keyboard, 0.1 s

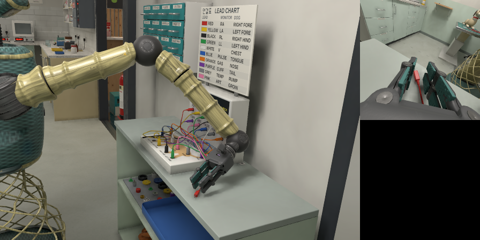R 91 524 1010, -63 44 -64, -71 0 71, 27. Base. Camera 1328, 1 29 96, 100 -4 0

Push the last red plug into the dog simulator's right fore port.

> a1 f2 w1
